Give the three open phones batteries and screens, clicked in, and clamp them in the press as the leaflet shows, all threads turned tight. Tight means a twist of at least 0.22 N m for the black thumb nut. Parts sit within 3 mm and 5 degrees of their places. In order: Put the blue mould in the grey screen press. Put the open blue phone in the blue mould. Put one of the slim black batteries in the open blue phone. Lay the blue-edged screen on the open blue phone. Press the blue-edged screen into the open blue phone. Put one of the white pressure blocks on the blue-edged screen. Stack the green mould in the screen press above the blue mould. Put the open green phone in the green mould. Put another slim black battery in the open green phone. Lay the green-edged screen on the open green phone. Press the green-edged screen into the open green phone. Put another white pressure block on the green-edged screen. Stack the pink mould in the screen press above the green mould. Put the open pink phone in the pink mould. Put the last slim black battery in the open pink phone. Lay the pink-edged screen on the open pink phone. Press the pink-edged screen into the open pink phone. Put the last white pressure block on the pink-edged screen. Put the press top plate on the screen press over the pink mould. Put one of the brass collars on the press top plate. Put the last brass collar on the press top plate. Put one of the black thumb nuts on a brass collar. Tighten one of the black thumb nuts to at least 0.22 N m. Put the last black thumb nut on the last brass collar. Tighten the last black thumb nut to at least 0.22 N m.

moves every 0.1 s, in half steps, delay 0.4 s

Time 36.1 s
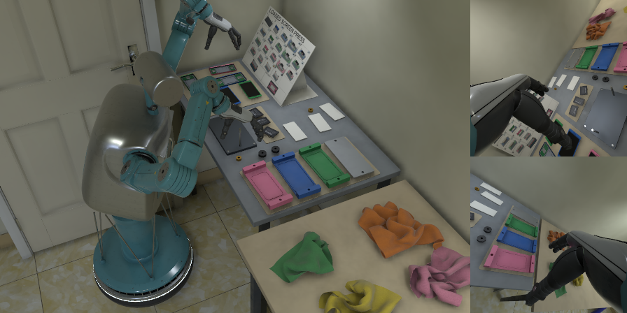C543 R499757553500600500600500499096t515488623i521606624m504606625e454741490 L481740665500600500400500501096t515512623i521394624m504394625e441743715

hold
B500496501
B499486503
B498472505
B497459508
B496448510
B496442512
B496439512
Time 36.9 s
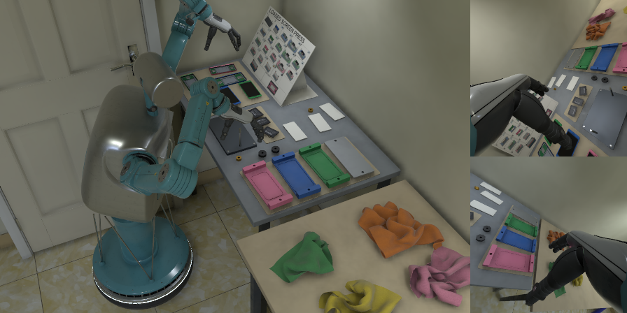C543 R499757550500600500600500499096t515488623i521606624m504606625e454741488 L481741662500600500400500501096t515512623i521394624m504394625e441743712

B496440512
B496445511
B497453510
B498463508
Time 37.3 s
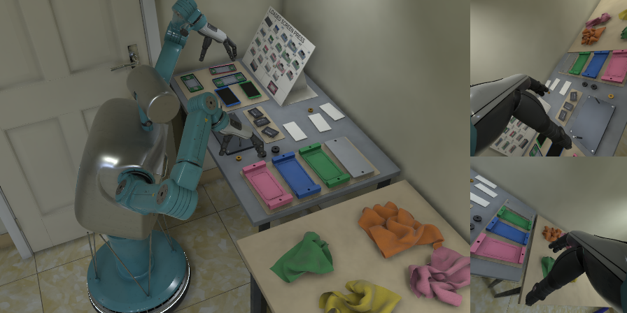C543 R498757527500600500600500503096t515488623i521606624m504606625e456741463 L476740638500600500400500497096t515512623i521394624m504394625e434743687

B498476505
B499490502
hold
hold
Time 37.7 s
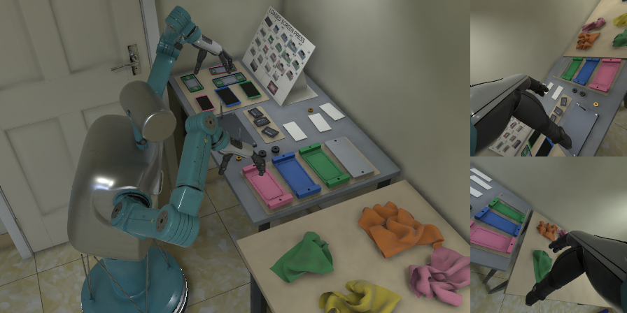C543 R499757511500600500600500506096t515488623i521606624m504606625e458741448 L474740621500600500400500494096t515512623i521394624m504394625e431743671

hold
hold
hold
hold
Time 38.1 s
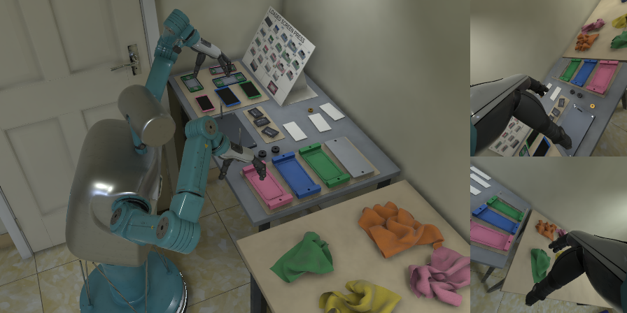C543 R499758508500600500600500506096t515488623i521606624m504606625e459741442 L473741618500600500400500494096t515512623i521394624m504394625e429743665

R500502500 L500502500
Re499496497 Le496498503
R502502501e496490496 L502502501e492492507
Re493484492 Le488486510
Re491480491 Le486484511
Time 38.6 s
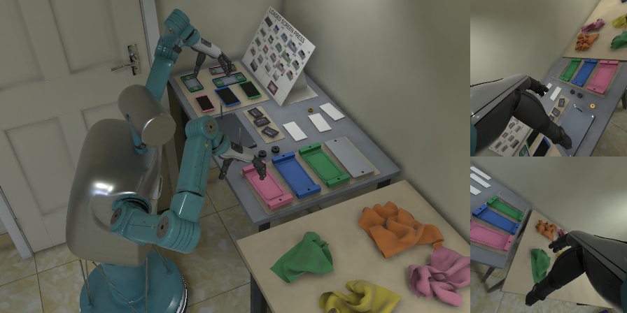C543 R499758508500600500600500506096t515488623i521606624m504606625e459741442 L473740618500600500400500494096t515512623i521394624m504394625e429743665

Re491478491 Le483482512
Re491478491 L500502500e483482512
R500500500e490480493 L500500500e484482510
R498500499e492484494 L500498500e487486507
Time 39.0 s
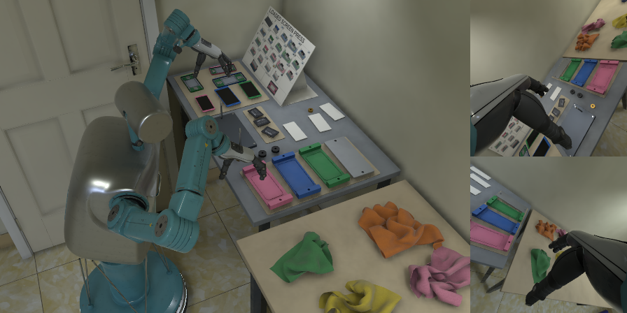C543 R499758508500600500600500506096t515488623i521606624m504606625e458739441 L473740618500600500400500494096t515512623i521394624m504394625e428741666

Re496488496 L500498500e491490504
R500498500
R500498500
hold
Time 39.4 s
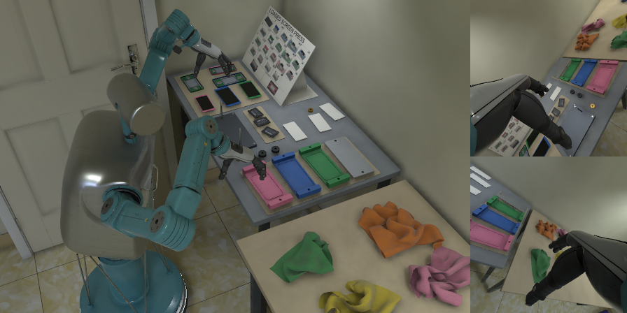C543 R499758508500600500600500506096t515488623i521606624m504606625e456735440 L473741618500600500400500494096t515512623i521394624m504394625e424737668

hold
hold
R500510478 L513516491500498500500t500496501i500504501m500504500
R501522453 L532534480500496500500t500490501i500510501m500510500
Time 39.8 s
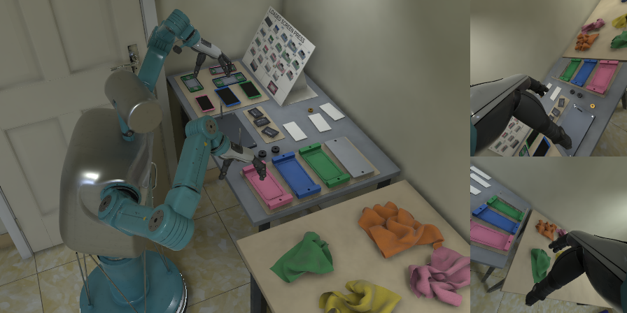C543 R499758508500600500600500506096t515488623i521606624m504606625e456733439 L473741618500600500400500494096t515512623i521394624m504394625e423736669

R503534430 L552550468500494500500t500489501i500512501m500512500
R502540416 L563560462500492500500t500496500i500505500m500499500
R502546407 L569568461500490500500t500490501i500505501m500502500
R502548401 L572572458500490500500t500498500i500501500m500503500
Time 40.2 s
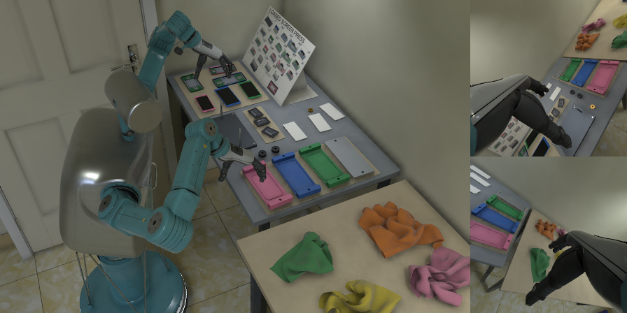C543 R499759505500600500600500506096t515488623i521606624m504606625e455734438 L475743617500600500400500493096t515509624i521398625m504396625e424736669

R502548398 L573572456501490498500t500497500i500503500e548502475
R502546401 L572572458499490497500m500505500
R501544409 L572572458499490497500t500490500i500504500
R503540419 L574574459500492500500t501477499i500513500m500507500
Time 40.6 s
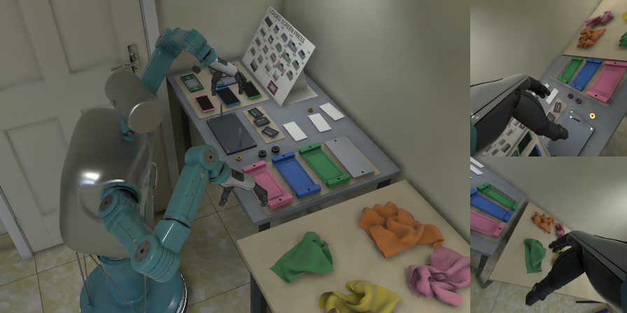C543 R499768487500600500600500506096t515488623i521606624m504606625e447745425 L489756609499600500401499486078t515498625i521408626m504403625e432737666

R503532436 L575574457500490500500t500498500i500501500m500502500
R503522454 L575572457499490497500t499510500i500495500m500499500
R500510478 L574572459499490497500e554518451
R499504493 L574572459499490497500i500497499
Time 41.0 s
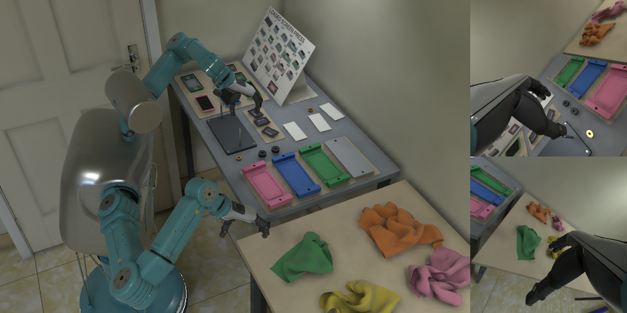C543 R500778465500600500600500506096t515488623i521606624m504606625e431761414 L506773599499600500402499479060t516487625i521414626m504410625e447739657

L574572459501490498500
L575572457501490498500
L575572457499490497500
L572570458499490497500
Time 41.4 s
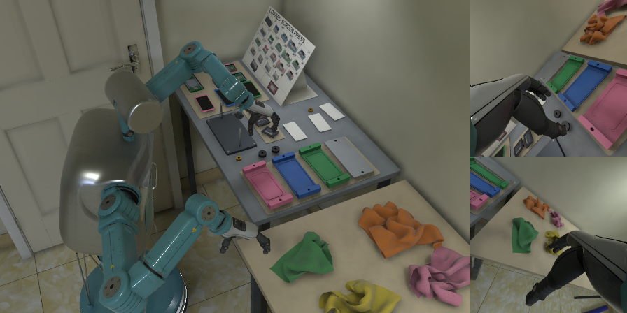C543 R500781459500600500600500506096t515488623i521606624m504606625e427764412 L520787591499600500404499472071t515496625i521410626m504409625e456742649

L568566462501492498500e536534428
L562558466501492498500
L549544473499494497500
L534532481498496499500
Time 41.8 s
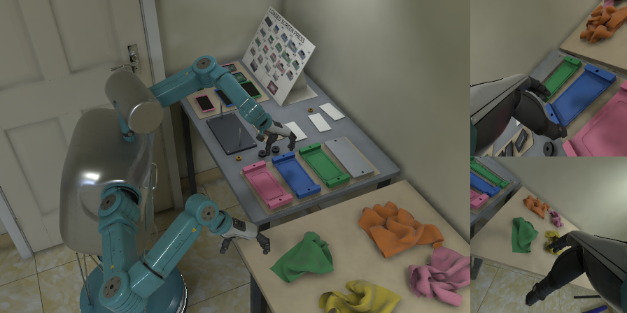C543 R500782458500600500600500506096t515488623i521606624m504606625e427764412 L535802582500600500406500466073t515497625i521410625m504409625e468749635

L518516491
L506504496
hold
hold
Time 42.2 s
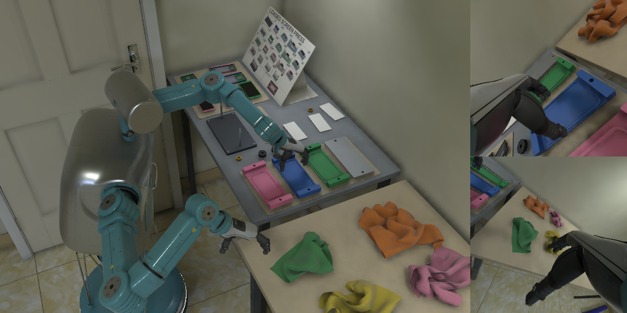C543 R500782458500600500600500506096t515488623i521606624m504606625e427764412 L547814575499600500408500461073t515497625i521410625m504409625e474757621

hold
hold
hold
L501498503
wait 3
L501518503500498500500
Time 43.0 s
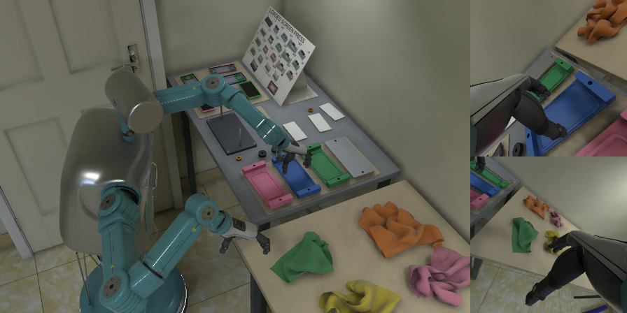C543 R500782459500600500600500506096t515488623i521606624m504606625e427764412 L548815574500600500408500461073t515497625i521410625m504409625e475759618

L504534504
L503538504
L501532503
L500518500501500498500
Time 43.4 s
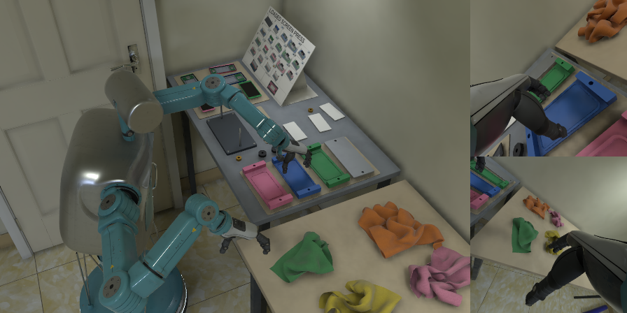C543 R500782459500600500600500506096t515488623i521606624m504606625e427764412 L549815575500600500408500461073t515497625i521410625m504409625e475759618

hold
hold
Lt501499500i500502501m500501500
Lt501494501i500506501m500503500
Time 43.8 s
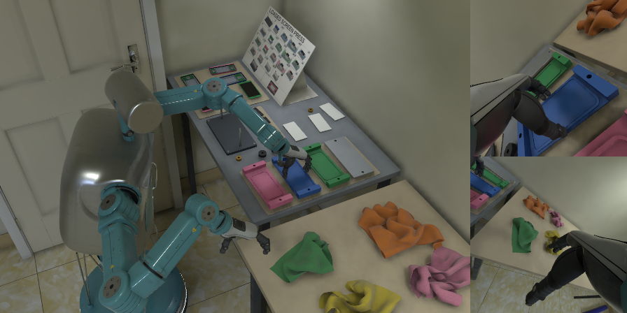C543 R500782459500600500600500506096t515488623i521606624m504606625e427764412 L549822576500600500408500460073t515497625i521410625m504409625e476762618

Lt501487500i500510500m500505500
Lt501482500i500513500m500506500
L500500500t501484499i500511499m500506499
L500496500
L500490500
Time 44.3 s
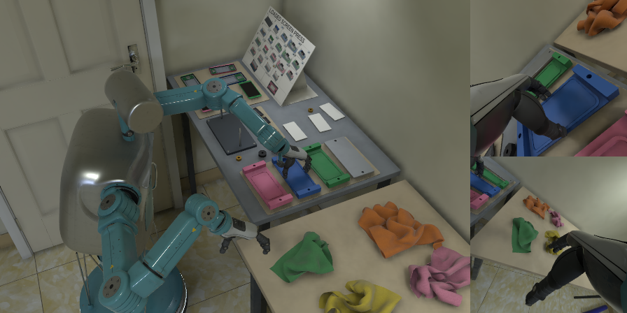C543 R500781459500600500600500506096t515488623i521606624m504606625e427764412 L549822576500600500408501460069t515496625i521413626m504410625e476763618

L498480499
L498474499
L500474500
L502482501
hold
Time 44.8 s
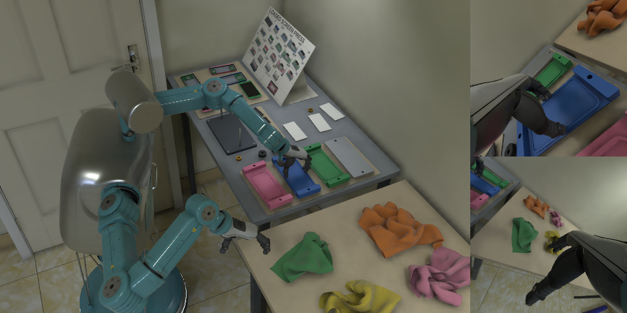C543 R500782459500600500600500506096t515488623i521606624m504606625e427764412 L549821576500600500408500460065t515494625i521415626m504412625e476762618

hold
hold
hold
hold
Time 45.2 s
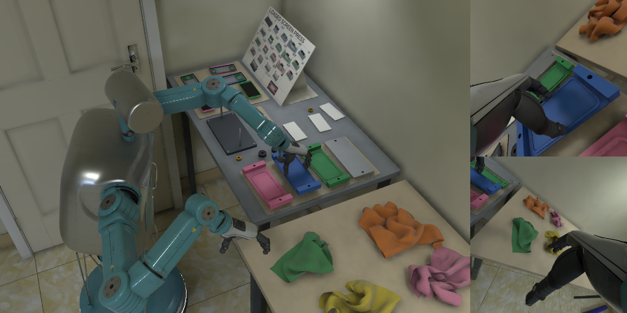C543 R500782459500600500600500506096t515488623i521606624m504606625e427764412 L549816575500600500408500460065t515494625i521415626m504412625e475760618

L498500499
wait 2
L500500500
hold
L498498504
L486488515e495486520
L472478529e487474540
L463470539
L458468544
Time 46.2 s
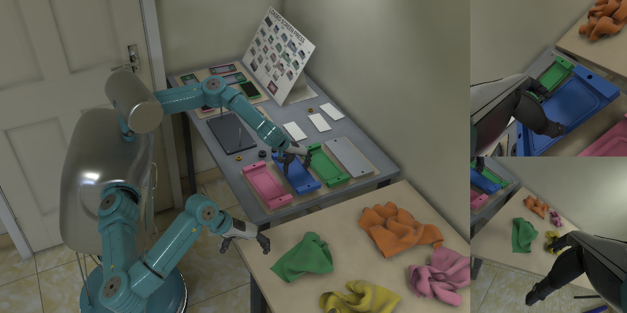C543 R500782459500600500600500506096t515488623i521606624m504606625e427764412 L549817575500600500408500460065t515494625i521415626m504412625e475760619

L457466546
L457468546
L457468546
L457468546
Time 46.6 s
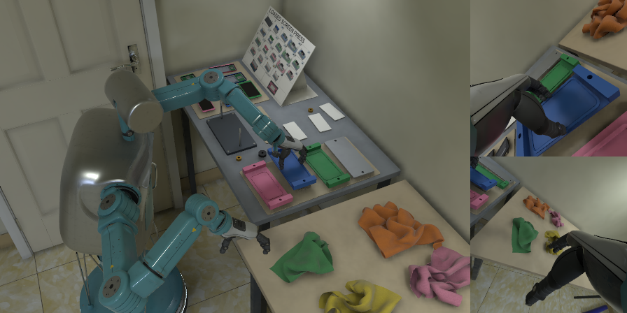C543 R500781459500600500600500506096t515488623i521606624m504606625e427764412 L544813581501600501408501460065t515494625i521415626m504412625e473756626

L456468547499498502500e463478553
L457468546
L457468546
L457468546
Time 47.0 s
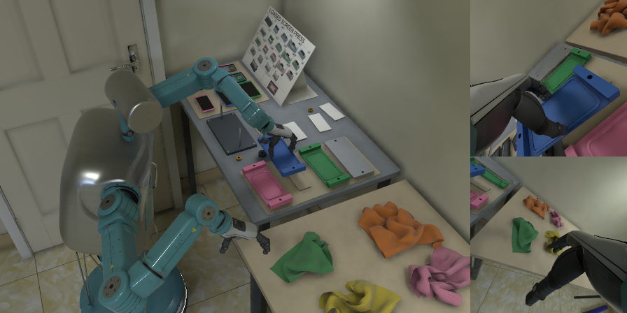C543 R500782459500600500600500506096t515488623i521606624m504606625e427764412 L534806592501600500408501460065t515494625i521415626m504412625e465751642

L457470546
L459474542
L463484539
L464492540
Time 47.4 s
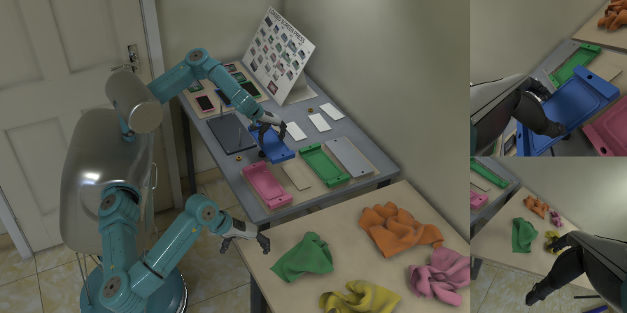C543 R500782459500600500600500506096t515488623i521606624m504606625e427764412 L526800600501600500409501459065t515494625i521415626m504412625e459749650

L460498545e454502539
L455498549
L453498550
R500500500 L452498552
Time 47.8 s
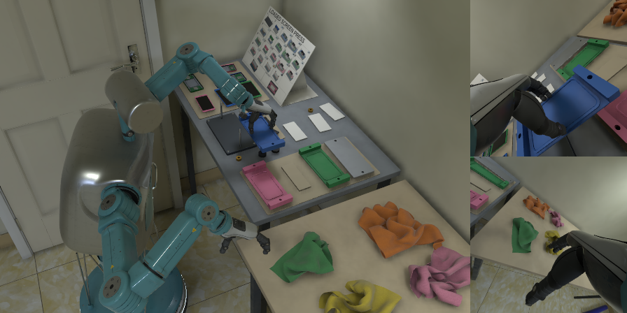C543 R500782459500600500600500506096t515488623i521606624m504606625e427764412 L517795609501600500409501459065t515494625i521415626m504412625e450748659

L453498550
L451498549
L450498551
L452498552
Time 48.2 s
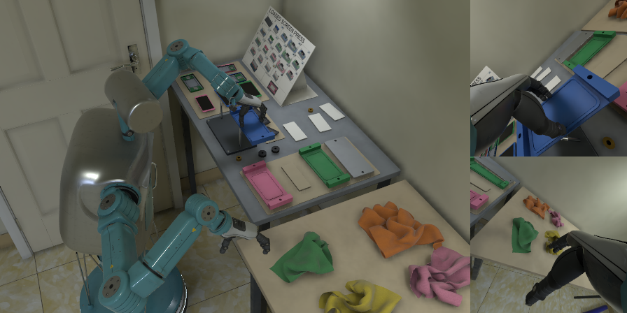C543 R500782459500600500600500506096t515488623i521606624m504606625e427764412 L506795621501600500409500459065t515494625i521415626m504412625e436751670

L454498551
L457500546
L468508533
L481514520
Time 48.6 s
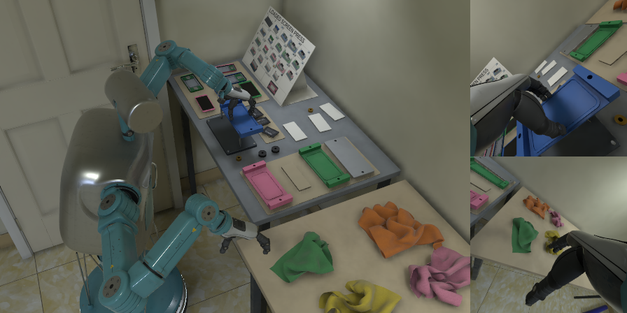C543 R500781459500600500600500506096t515488623i521606624m504606625e427764412 L496794631501600500409501459065t515494625i521415626m504412625e423757677

L491512509500500500500
hold
hold
hold
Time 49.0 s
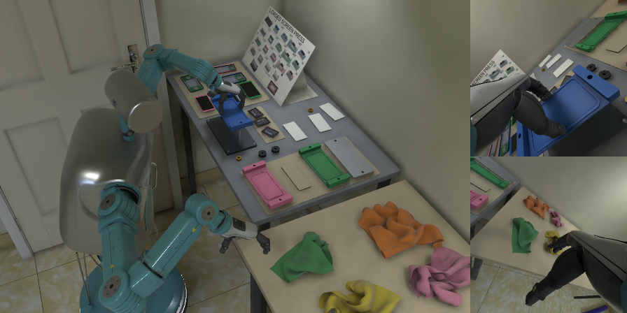C543 R500781459500600500600500506096t515488623i521606624m504606625e427764412 L488795640501600500409501459065t515494625i521415626m504412625e413763680

L503502504
L504504506497500501500
L502506505
L501506503
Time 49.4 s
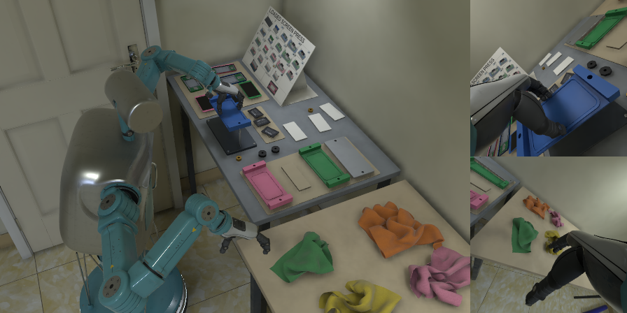C543 R500781459500600500600500506096t515488623i521606624m504606625e427764412 L487796641501600500409501459065t515494625i521415626m504412625e412764680

L500506500
L500506500
L500506500
L500504500
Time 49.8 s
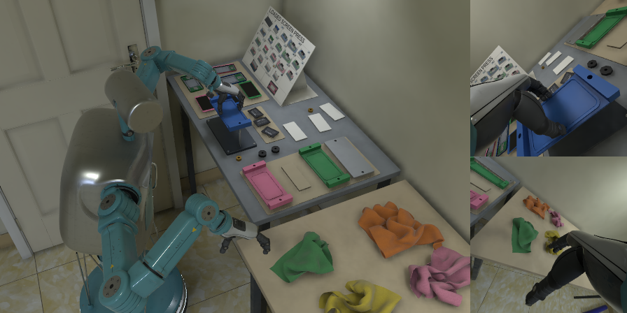C543 R500781459500600500600500506096t515488623i521606624m504606625e427764412 L488798641500600499409500459065t515494625i521415626m504412625e411764680

L500502500
hold
hold
hold
